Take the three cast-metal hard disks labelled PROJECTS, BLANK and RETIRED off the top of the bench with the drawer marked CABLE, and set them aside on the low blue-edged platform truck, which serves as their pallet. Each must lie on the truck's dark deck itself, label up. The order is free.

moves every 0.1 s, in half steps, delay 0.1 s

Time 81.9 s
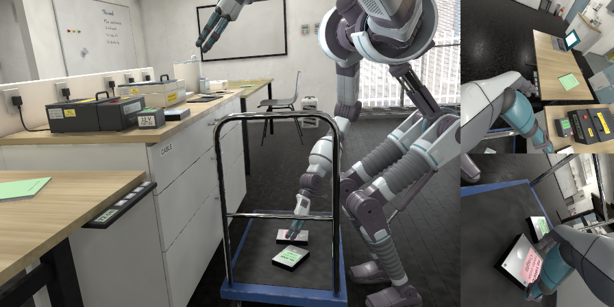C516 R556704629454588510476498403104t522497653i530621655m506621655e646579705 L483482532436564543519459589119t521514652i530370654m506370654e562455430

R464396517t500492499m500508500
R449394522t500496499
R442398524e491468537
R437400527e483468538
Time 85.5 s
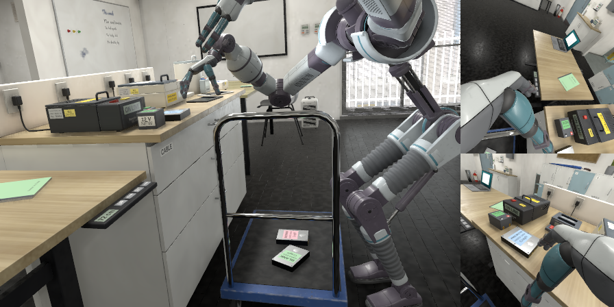C516 R462535627500594465400497492119t522486652i530630654m505630655e560552713 L483482532436564543519459589119t521514652i530370654m506370654e561455430

R415500424479532503500
R417500425483528504500
R420502427489520504500
R437502442492512503500
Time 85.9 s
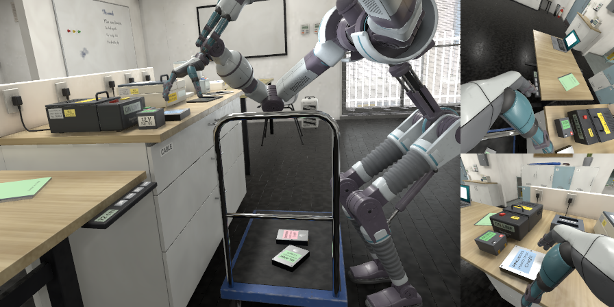C516 R444534611491588454401496513119t522487652i530630654m505630655e547557695 L483482532436564543519459589119t521514652i530370654m506370654e561455430

R455502458
R476502479
hold
R499502502
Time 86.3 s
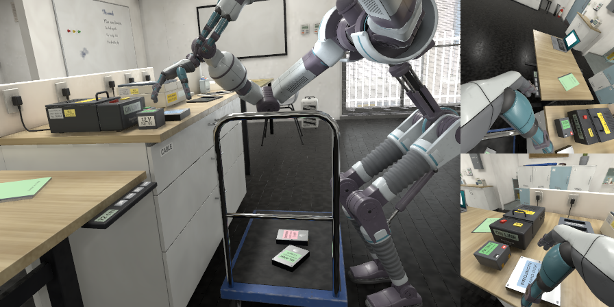C516 R436534604489587452401496516119t522486652i530630654m505630655e540558685 L483482532436564543519459589119t521514652i530370654m506370654e561455430

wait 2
R500500500
R500500500
R499502502
hold
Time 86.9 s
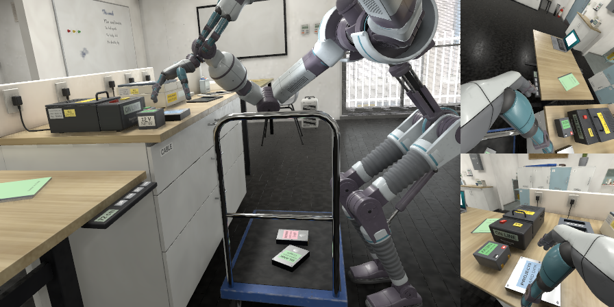C516 R436534604488587452401495516119t522486652i530630654m505630655e540558685 L483482532436564543519459589119t521514652i530370654m506370654e561455430

hold
hold
hold
R503512497
R501528496
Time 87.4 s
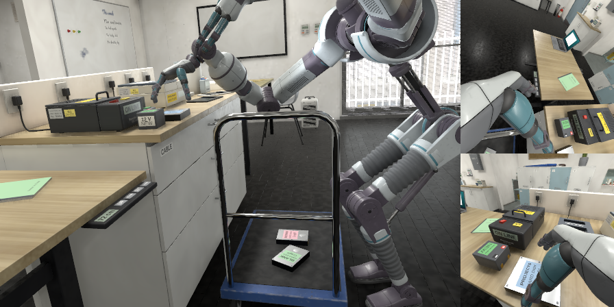C516 R436534604488587452401495516119t522486652i530630654m505630655e540558685 L483482532436564543519459589119t521514652i530370654m506370654e561455430

R500546494
R500554497
R500550497
R501538498
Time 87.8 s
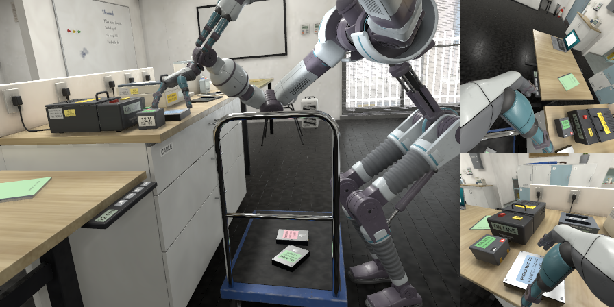C516 R436543603488587452401495516119t522486652i530630654m505630655e543562685 L483482532436564543519459589119t521514652i530370654m506370654e562455430

R501528498
R501522498
R500514500
hold
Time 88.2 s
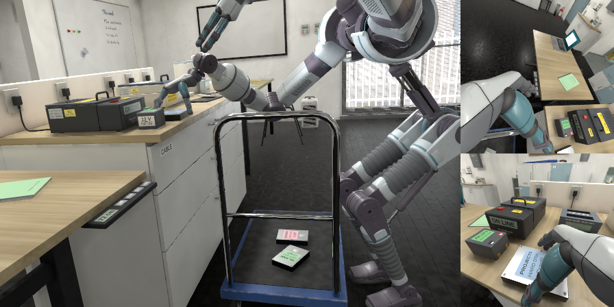C516 R436549603488587452401495516119t522486652i530630654m505630655e546565685 L483482532436564543519459589119t521514652i530370654m506370654e562455430

hold
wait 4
Rt500507501i500494501m500497500
Rt500510501i500491501m500494500
Rt500512501i500490501m500491500
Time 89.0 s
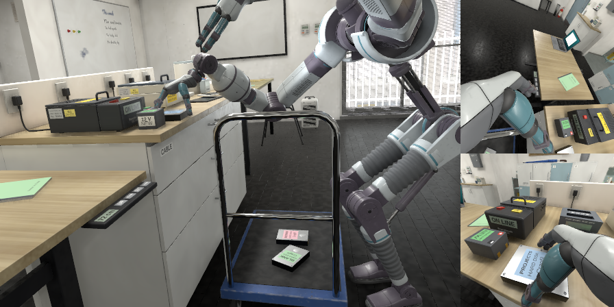C516 R436549603488587452401495516116t522491653i530625654m506629655e547565685 L483482532436564543519459589119t521514652i530370654m506370654e562455430

Rt500510500i500490500m500490500
Rt499502500i500496500m500489500
Rt500503500i500499500m501500500
Rt501518501i499491501m500499500
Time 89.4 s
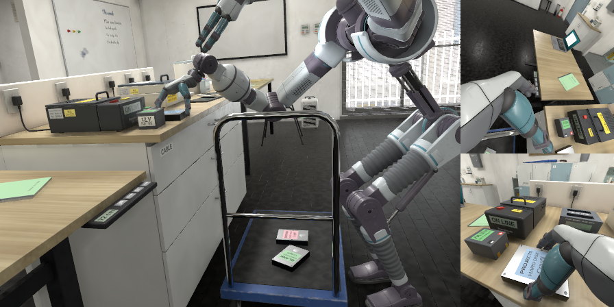C516 R436549603488587452401495516100t521498653i530618654m506617655e547565685 L483482532436564543519459589119t521514652i530370654m506370654e562455430

Rt502533500i499482501m500495500
Rt502537499i499477501m500489500
Ri500476501
Rt502537498i500474501m500487500
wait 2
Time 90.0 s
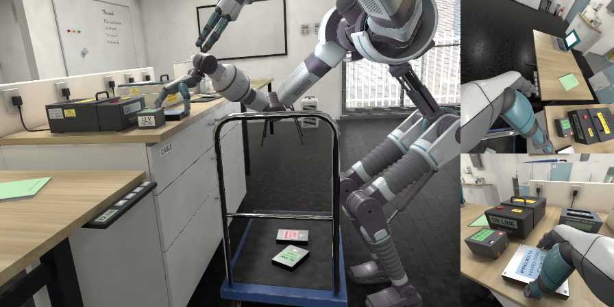C516 R436549603488587452401496516096t521502653i530618655m506618655e547565685 L483482532436564543519459589119t521514652i530370654m506370654e562455430

R500484500
R503464500
R511438499
R527422497
R556430491
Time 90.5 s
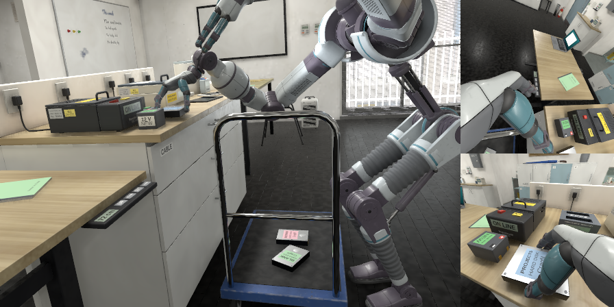C516 R437544603488587452401496516096t521502653i530617655m506618655e544563685 L482482532436564543519459589119t521514652i530370654m506370654e561455430

R584456486
R607486484500502500500e531516522
R614502488501506498500e541524526
R616520495501512498500e553532525
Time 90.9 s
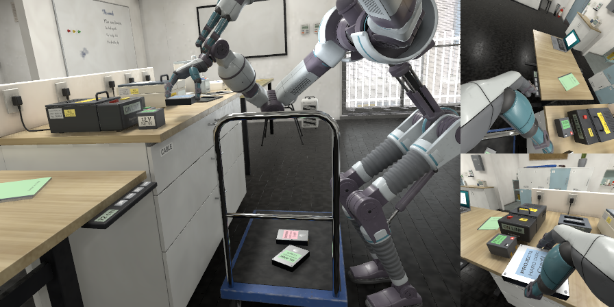C516 R452534600487587452402495517096t521502653i530617655m506618655e546563687 L483482532436564543519459589119t521514652i530370654m506370654e562455430

R615532502501516498500e562538523
R609548515501522498500e575542523
R601560524500528497500t504537497e582544524
R587576534500530497500e594544526
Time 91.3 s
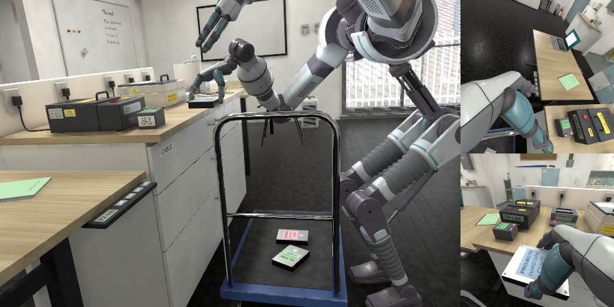C516 R474540601481587454404494528096t521502653i530617655m506618655e559570692 L483482532436564543519459589119t521514652i530370654m506370654e562455430

R575584542500530497500e601540530
R563590550501530498500e611534531
R557592553503532497500e611528531
R553594554503532497500e612520526
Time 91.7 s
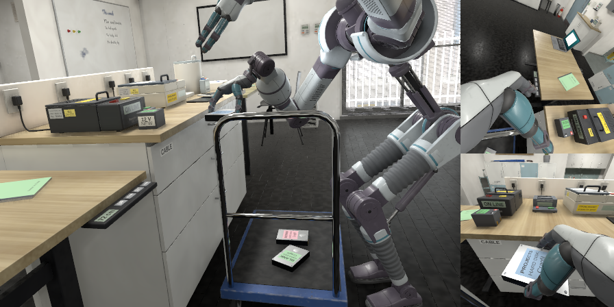C516 R489556609472586458412495548096t521502653i530617655m506618655e580579698 L483482532436564543519459589119t521514652i530370654m506370654e562455430

R550596555501532498500e612518524
R549598553501532498500t504536498m500488499e612514518
R547598552501532498500e607510511
R547596552501532498500e603506507
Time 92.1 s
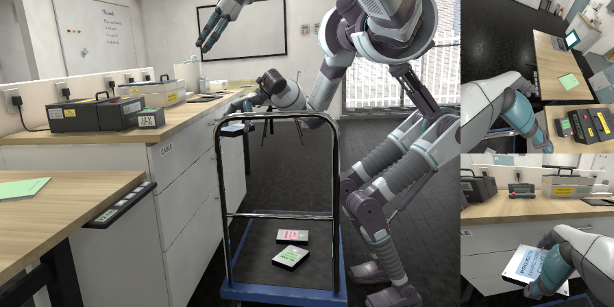C516 R499576620465587465425496566096t521502653i530617655m506618655e603582702 L483482532436564543519459589119t521514652i530370654m506370654e562455430

R547598552503532500500t503535499i499476501m500489500e599506502
R547596552503532500500e593504496
R546596551501532498500e587504491
R544598549501532498500t503537498i500475501e581504486
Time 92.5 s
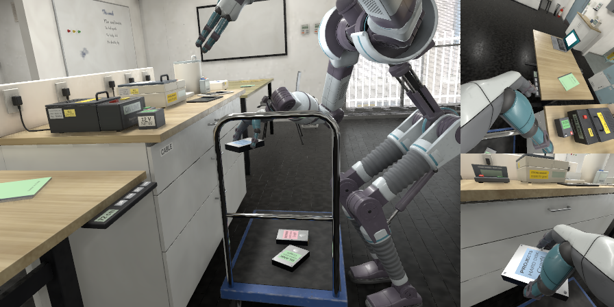C516 R508596631458587474441496581096t522501653i529617655m505618655e623583703 L483482532436564543519459589119t521514652i530370654m506370654e562455430

R544598549501532498500e575504481
R546598548501532498500e571504477
R543598548500532500500e563506473
R541598547502532501500e556508469
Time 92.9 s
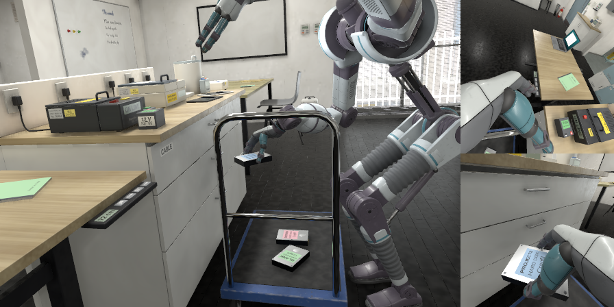C516 R517616641454587483460496592096t522501653i529617655m505618655e639584700 L483482532436564543519459589119t521514652i530370654m506370654e562455430

R541598547503532500500e549510466
R541598547501532498500e544512462
R541598547501532498500e538514459
R540598545501532498500e531516458
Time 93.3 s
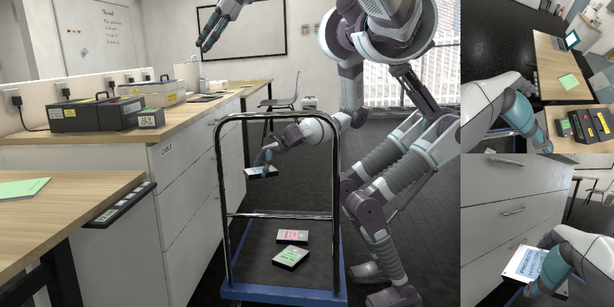C516 R525636651451587494481496598096t522501653i529617655m505618655e650585694 L483482532436564543519459589119t521514652i530370654m506370654e562455430

R538598544501532498500t502537497i500474500m500488499e525516456
R537598543501532498500e520518453
R537598543500530500500e512518452
R537600543500530500500e508520454
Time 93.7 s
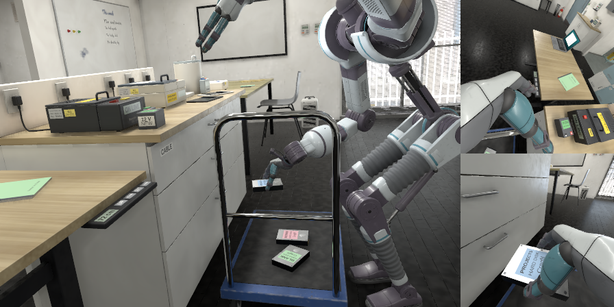C516 R532657661451587505503496600096t522501653i530617655m505617655e656588685 L483482532436564543519459589119t521514652i530370654m506370654e562455430

R536600544501528498500e501518459
R535600542501522498500t502536499i500476501m501490500e498516466
R534600540501516498500t502534499i500477501e494512476
R532602539i500478501m500491500e490510484
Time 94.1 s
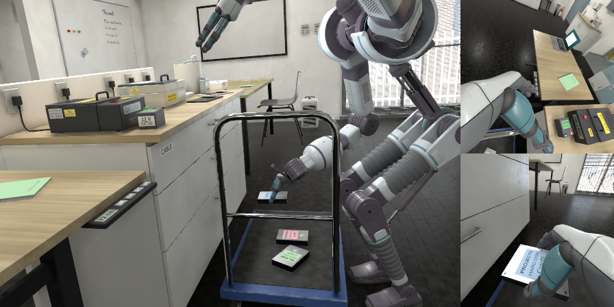C516 R539678670453587514522496598096t521501653i530617655m506617655e656592677 L483482532436564543519459589119t521514652i530370654m506370654e562455430

R526602534500504500500t503536498i500476500m500489499e483510486
R518598521t503538498i499475500e476514482
R512588511e470518477
R506566502e473516479
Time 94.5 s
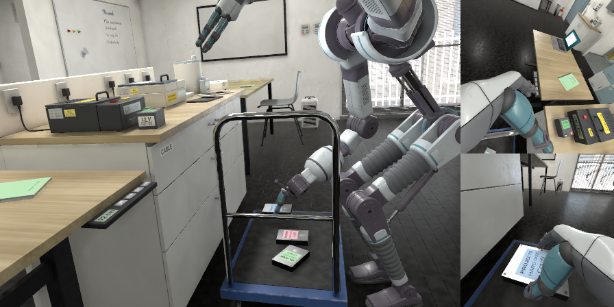C516 R544703677453587516526496597096t521501653i529617654m506617654e651595672 L483482532436564543519459589119t521514652i530370654m506370654e562455430

R503544500t503537498
R501526498
R500518500
R503510500t503536499i500476501
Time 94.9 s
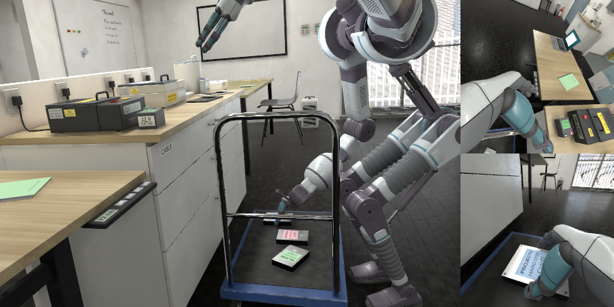C516 R545711677453587516526496597096t521501653i529617654m505617654e648597669 L483482532436564543519459589119t521514652i530370654m506370654e561455430

R501508498
Rt501535499i500477501m500491500
hold
R501510498t500527500i500482501m500492500
R500508500t500509501i500494501m500497500
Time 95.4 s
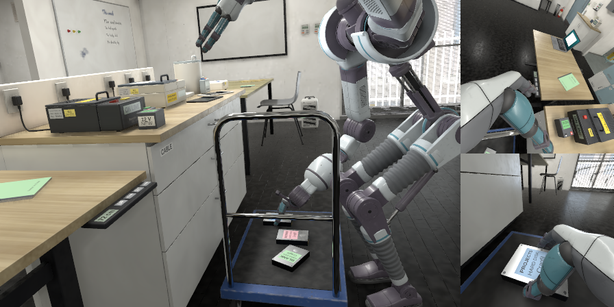C516 R545712677453587516526496596096t523501653i530617654m506617654e648597669 L483482532436564543519459589119t521514652i530370654m506370654e561455430

Rt500499500i499500500m499500500
R502506501i500501500m500501500
R503502500i500501500
R503488500t499500500i500501500m500502500
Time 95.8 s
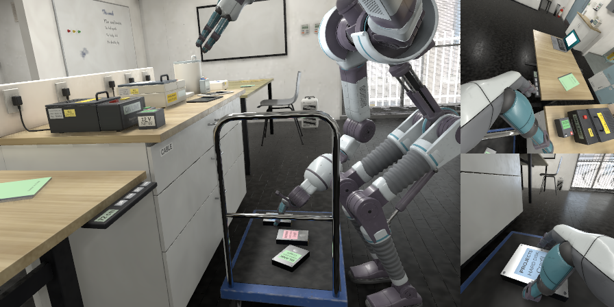C516 R545712678454587517526495596099t524498653i530618654m506618654e648597669 L483482532436564543519459589119t521514652i530370654m506370654e561455430

R500472500t500498500i500503500m499504500
R500444500t499493500i500507500m499507500e526484525
R503422500t499492500i500507500m500509500e535478533
R507404498t499491498i500507499m500508500e544474535
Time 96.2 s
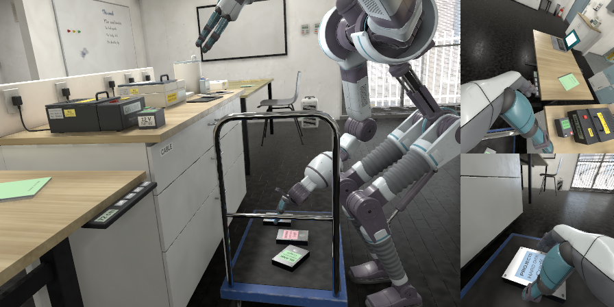C516 R545707677454587516526496596108t523495653i530623654m506622654e651596671 L483482532436564543519459589119t521514652i530370654m506370654e561455430

R511398494t499495499e547472531
R514396493e544472528
R516404490e540474524
R515426492e530480518
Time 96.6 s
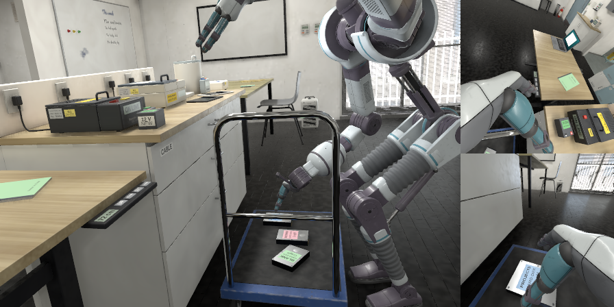C516 R547686676454587516526496597119t521486652i530630653m506630654e660590677 L483482532436564543519459589119t521514652i530370654m506370654e562455430

R510450495
R503476497
R501492498
hold
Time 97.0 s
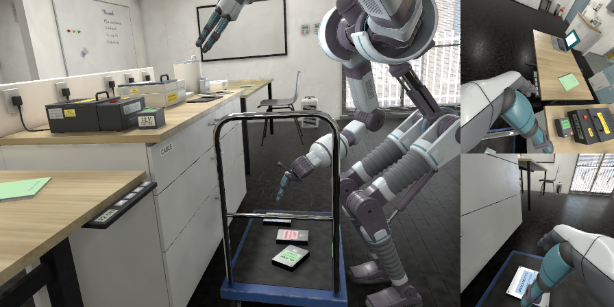C516 R549675675454587516526496597119t521486652i530630653m506630654e665587680 L483482532436564543519459589119t521514652i530370654m506370654e561455430

hold
hold
hold
hold
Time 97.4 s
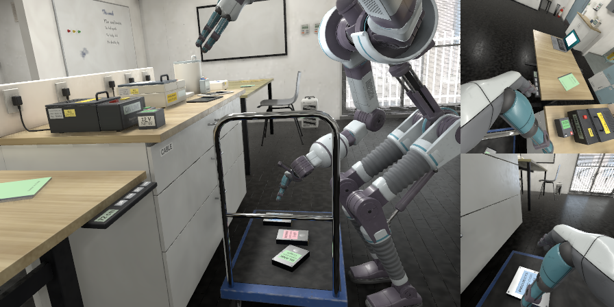C516 R549675675454587516526496597119t521486652i530630653m506630654e665587680 L483482532436564543519459589119t521514652i530370654m506370654e562455430

hold
hold
hold
hold
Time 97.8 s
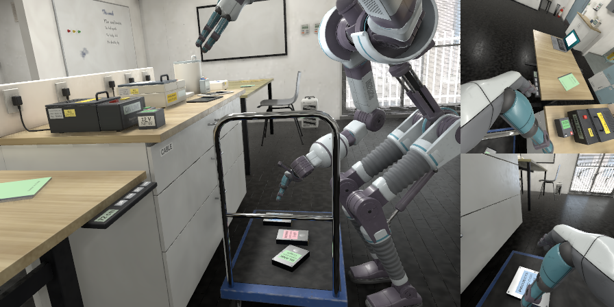C516 R549675675454587516526496597119t521486652i530630653m506630654e665587680 L483482532436564543519459589119t521514652i530370654m506370654e562455430

done
